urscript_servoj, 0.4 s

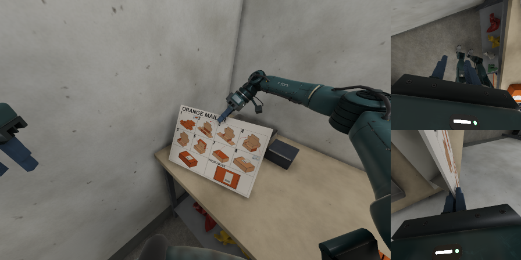R joints 95 45 -100 58 -44 78 -31, 585 -249 1105, 2 65 -76, -63 60 49, 3. L joints 129 65 -104 116 -66 102 -127, 366 284 1209, 0 0 -100, 2 -100 0, 40. Torso joints 484. Base. Camera 115 -21 1427, 78 -19 -60, -24 -97 0
servoj([1.6635, 0.7804, -1.7413, 1.0194, -0.7627, 1.3569, -0.5438]) # right
rq_move(248) # right
servoj([2.2447, 1.1359, -1.8165, 2.0248, -1.1544, 1.7749, -2.2212]) # left
rq_move(161) # left
set_torso([0.484])
set_base([0.000, 0.000, 0.0000])

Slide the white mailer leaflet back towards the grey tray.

servoj([1.7025, 1.0021, -1.7457, 1.2786, -0.7958, 1.2902, -0.4403]) # right
rq_move(254) # right
servoj([2.2442, 1.1377, -1.8168, 2.0248, -1.1553, 1.7748, -2.2230]) # left
set_base([0.000, 0.000, -0.0003])
